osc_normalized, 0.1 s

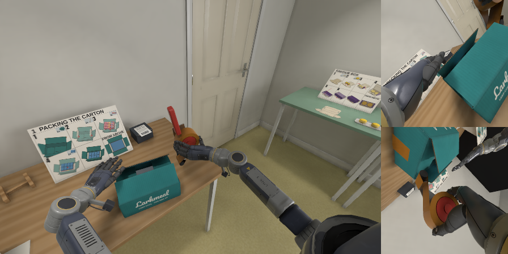R 645 -214 249, 100 6 0, -6 99 -13, 96, tips 15 -9 123, 22 108 122, 5 107 126, -12 103 122, -28 101 104. L 608 127 153, 39 -17 -91, -83 36 -42, 28, tips 56 -104 74, 26 -141 101, 4 -153 102, -18 -145 98, -40 -123 85. Base. Head -20 36. Camera 117 -32 737, 76 -28 -58, -34 -94 0

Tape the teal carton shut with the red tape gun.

[0.000, 0.000, 0.000, 0.000, 0.000, 0.000, -0.81, 0.000, 0.000, 0.000, 0.000, 0.000, 0.000, 0.000, 0.000, 0.000, 0.000, 0.000, 0.000, 0.000, 0.000, 0.000, 0.000, 0.000, 0.000, 0.000, 0.000, 0.000, 0.41, 0.000, 0.000, 0.000, 0.000, 0.000, 0.000, 0.000, 0.000, 0.000, 0.000, 0.000, 0.000, 0.000, 0.000, 0.000, 0.000, 0.000, 0.000, 0.000, 0.000]
